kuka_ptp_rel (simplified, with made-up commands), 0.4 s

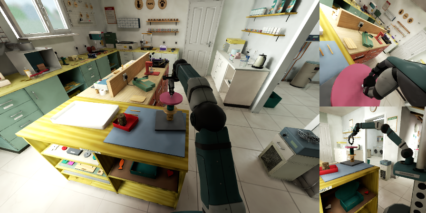R joints -6 37 50 55 0, 757 86 1144, 0 0 -100, 99 10 0, 32, tips 15 22 124, 21 69 125, 4 70 125. Torso joints 569. Base. Head 0 36. Camera 28 173 1537, 81 0 -59, -1 -100 0

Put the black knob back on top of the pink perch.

PTP_REL {A1 -0.07, A2 -0.68, A3 3.00, A4 -2.81, A5 0.02}
GRIP(17.7)
